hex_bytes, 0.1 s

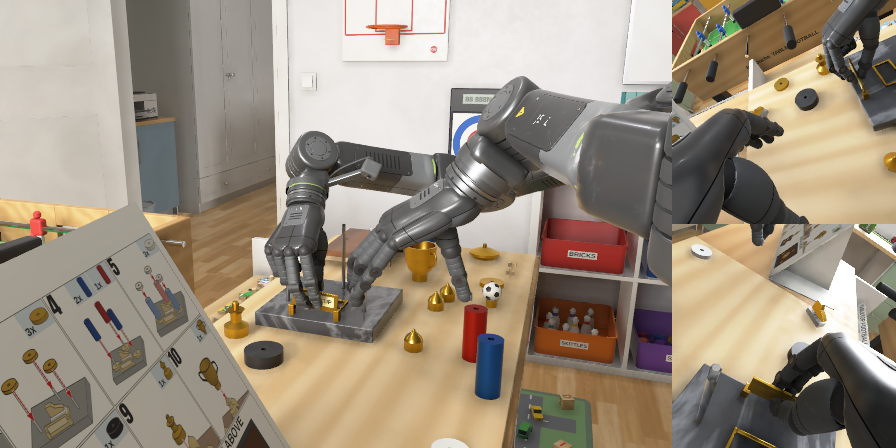R -32 326 828, 15 98 -11, -35 -6 -94, 0, tips 15 41 124, 23 54 125, 6 53 125, -10 43 56, -22 42 51. L 86 246 653, 2 99 14, 99 0 -13, 96, tips 15 12 123, 21 -106 124, 4 -106 125, -13 -107 122, -28 -104 102. Base. Camera 1125, 0 25 97, 100 0 0

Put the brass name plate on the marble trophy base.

80080480F800800800FFF800800800800800800800800800800800800800800800800800800800800800000800800800800800800800800800800800800800800800800800800
